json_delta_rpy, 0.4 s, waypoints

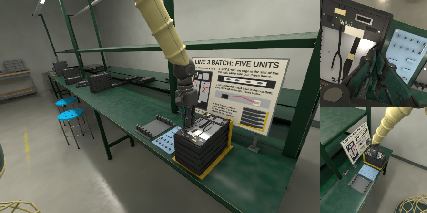R 716 -346 158, 0 -6 -100, 20 98 -6, 6. Camera 192 -614 503, 71 57 -41, 59 -80 -9

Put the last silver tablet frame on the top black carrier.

{"arm": {"position": {"x": 0.4, "y": 0.0, "z": -4.7}, "rotation": {"roll": 3.4, "pitch": 0.4, "yaw": 0.1}, "grip": 0.00}}
